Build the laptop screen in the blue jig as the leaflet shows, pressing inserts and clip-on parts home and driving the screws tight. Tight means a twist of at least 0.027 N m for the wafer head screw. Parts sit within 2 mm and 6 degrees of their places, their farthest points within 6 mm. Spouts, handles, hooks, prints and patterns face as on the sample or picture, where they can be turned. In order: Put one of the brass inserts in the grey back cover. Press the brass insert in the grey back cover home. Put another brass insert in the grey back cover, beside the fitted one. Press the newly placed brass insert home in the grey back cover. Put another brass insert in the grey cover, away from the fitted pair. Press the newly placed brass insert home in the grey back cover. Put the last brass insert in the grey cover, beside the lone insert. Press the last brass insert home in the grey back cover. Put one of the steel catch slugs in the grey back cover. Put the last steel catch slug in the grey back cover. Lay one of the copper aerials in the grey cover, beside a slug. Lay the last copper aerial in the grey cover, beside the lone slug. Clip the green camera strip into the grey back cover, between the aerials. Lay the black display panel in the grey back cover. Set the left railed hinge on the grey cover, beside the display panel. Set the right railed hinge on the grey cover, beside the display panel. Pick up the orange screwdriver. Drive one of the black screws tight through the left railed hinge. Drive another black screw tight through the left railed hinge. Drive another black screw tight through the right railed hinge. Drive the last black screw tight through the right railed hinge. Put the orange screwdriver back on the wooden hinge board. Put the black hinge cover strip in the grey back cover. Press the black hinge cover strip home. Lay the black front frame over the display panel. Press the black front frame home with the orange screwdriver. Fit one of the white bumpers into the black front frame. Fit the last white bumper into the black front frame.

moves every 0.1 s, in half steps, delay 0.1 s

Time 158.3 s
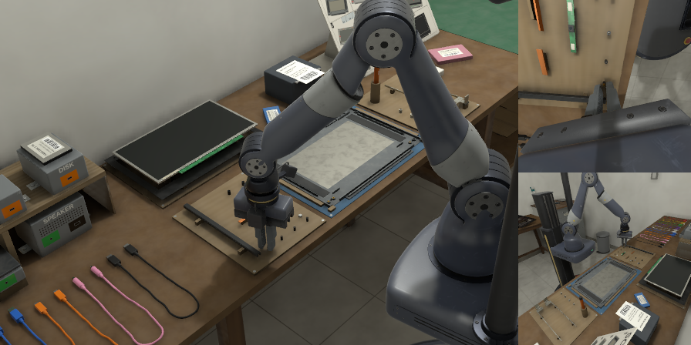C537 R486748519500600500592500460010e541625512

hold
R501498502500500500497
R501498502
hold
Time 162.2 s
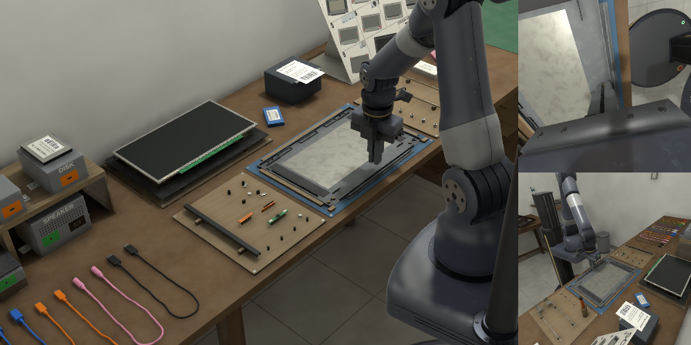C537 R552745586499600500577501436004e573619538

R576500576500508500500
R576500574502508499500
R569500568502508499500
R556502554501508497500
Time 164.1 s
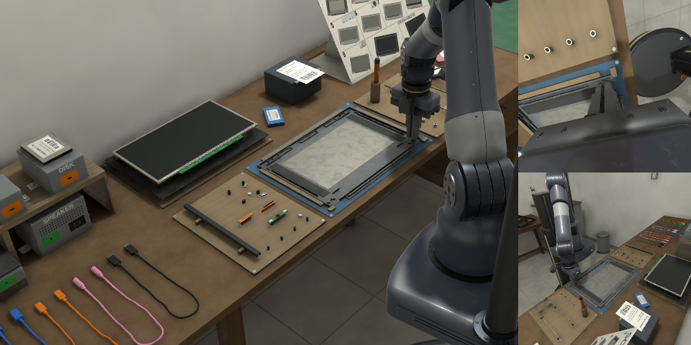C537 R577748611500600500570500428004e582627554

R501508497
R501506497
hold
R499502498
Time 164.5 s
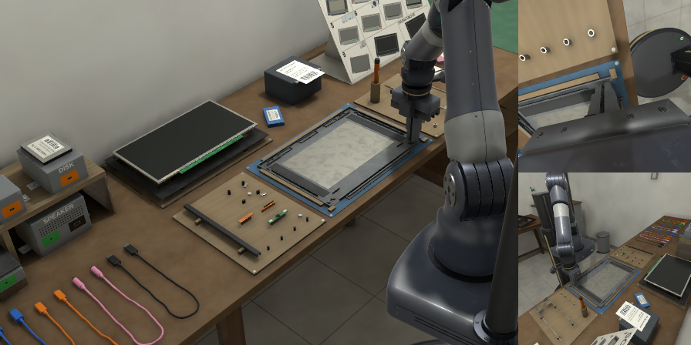C537 R577750611500600500570500428004e582627555

hold
hold
R500498500
R500494500
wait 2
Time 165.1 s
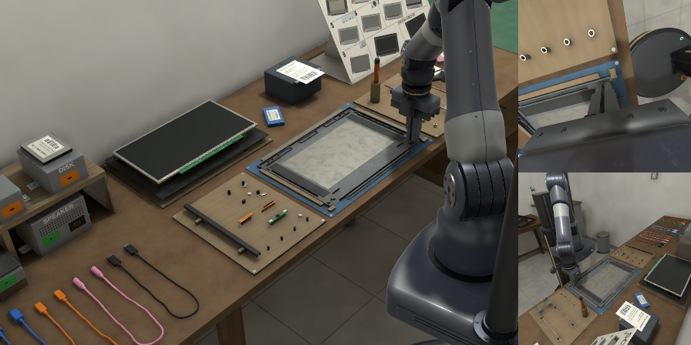C537 R577749611500600500570500428004e582627555

R500502500
hold
R500504500
hold
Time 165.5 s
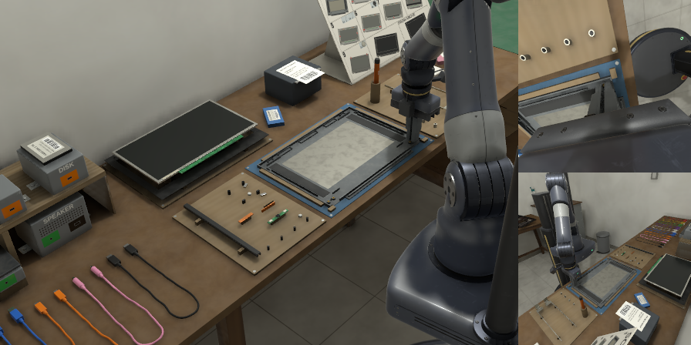C537 R577750611500600500570500428004e582627555

R501502497
hold
hold
hold
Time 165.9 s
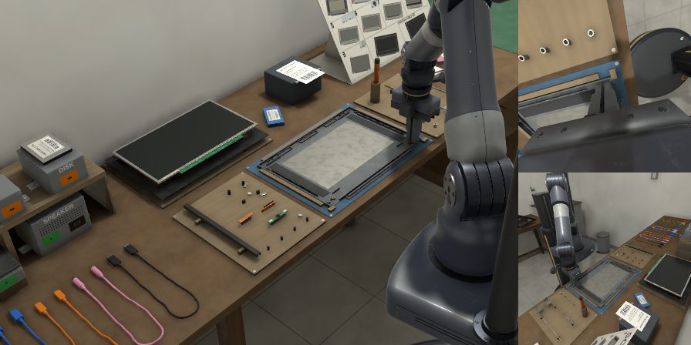C537 R577750611500600500570500428004e582627556

R500500500500500500510
R500500500500500500506
hold
hold
R499498498500500500497
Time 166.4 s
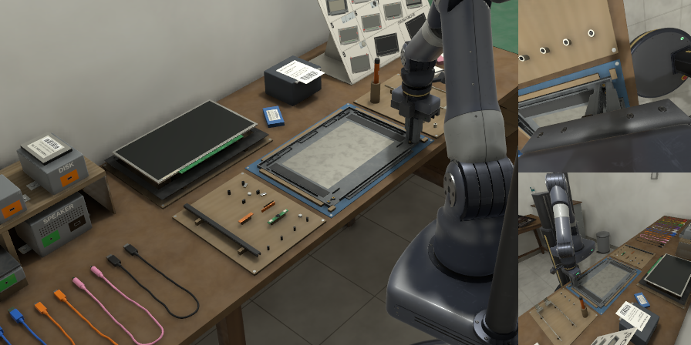C537 R577750611500600500570500428009e582627556

R499494498
R499490498502500499497
R503492501507500495500
R506496504512500488500
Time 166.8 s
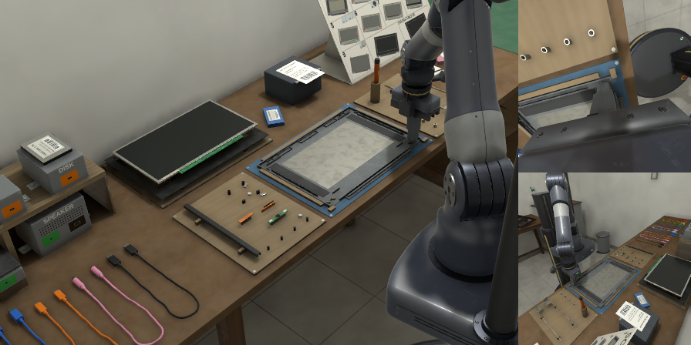C537 R577749611500600500570500428000e582627555

R507496506520500480500
R507496506524500474500
R508494508525500472500
R508496508526500474500
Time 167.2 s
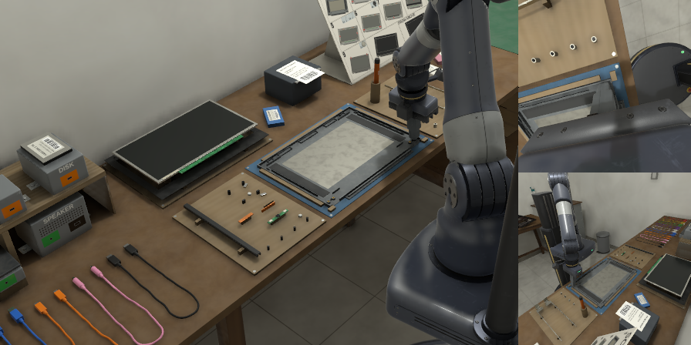C537 R579749612514598513570500428000e579625551

R506496504522500480500
R503496503515500485500
R503498503509500492500
hold
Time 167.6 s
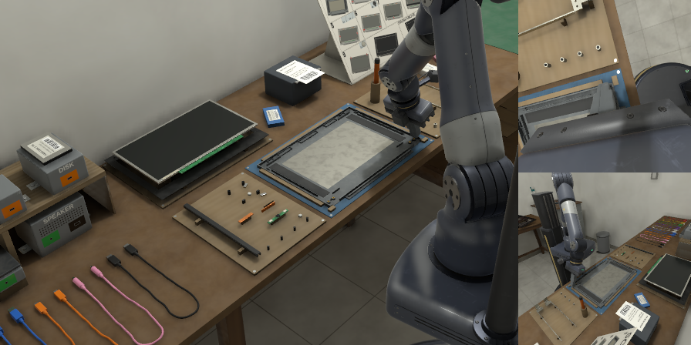C537 R580748613529592528570500428000e575624550

hold
hold
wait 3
R500504500
R499508498
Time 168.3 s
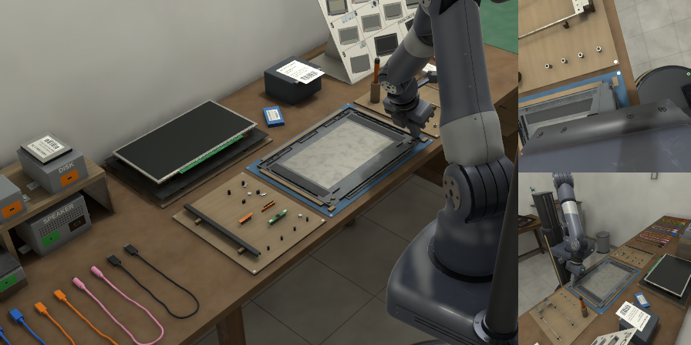C537 R580748613530591530570501429000e575625550

R501510497
R501510497
R502512499
R502516499
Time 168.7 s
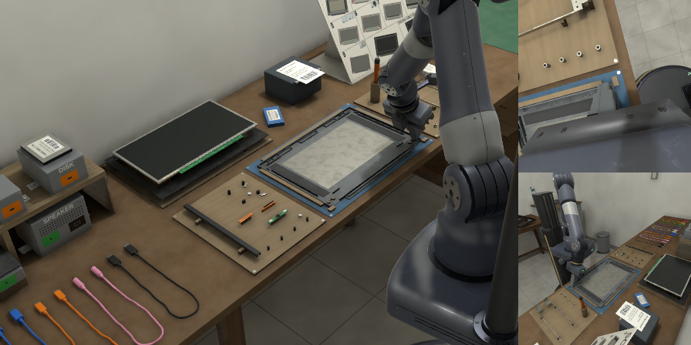C537 R580749613529591530570501429000e575625551

R502514499497502499500
hold
R501514497498500501500
hold
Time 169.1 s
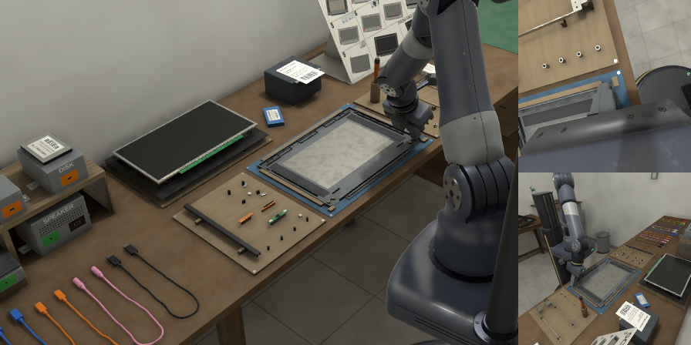C537 R580749613530590530569500428000e574625551

hold
R501498497
R498482496498500501520
R487470495500492500500
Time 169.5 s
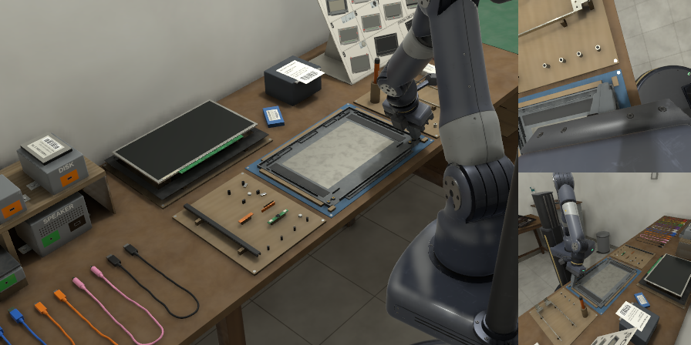C537 R580749613530591530570500428000e575625551

R473470492500484500500
R455482487500476500500
R440494482500468500500
R432500479500462500500
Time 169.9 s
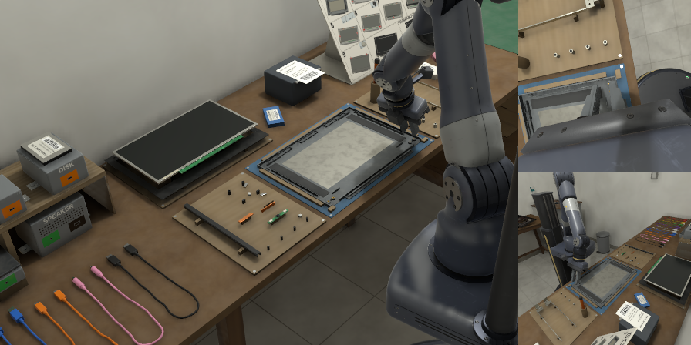C537 R574744611527591533577500436020e574622545

R430500478500462500500
R431500477500462500500
R431500477500462500500
R430500478498462501500
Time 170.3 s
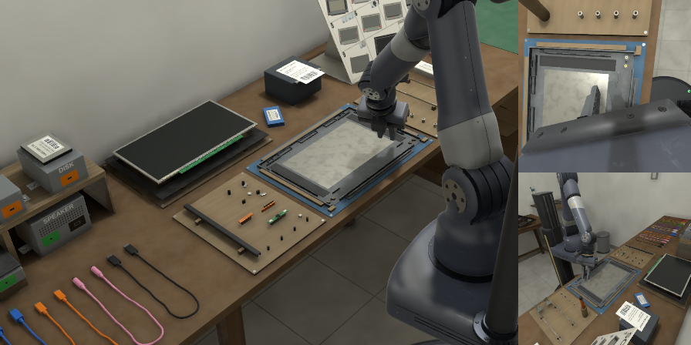C537 R559744607517590539592500460020e570621541

R430500478498462501500
R430500478501462502500
R431500477501462502500
R431500477500462500500
